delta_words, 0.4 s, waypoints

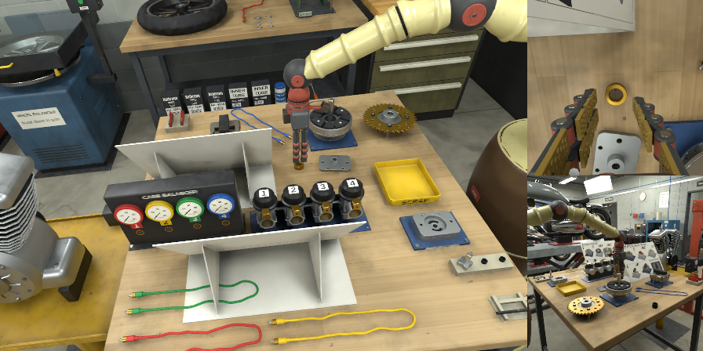R 58 738 874, -1 100 0, -8 0 100, 44. Base. Camera 810, -5 69 72, 100 8 0

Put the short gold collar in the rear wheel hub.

R left 1 down 44 away 2 tipaway 0 open 6 B500500500
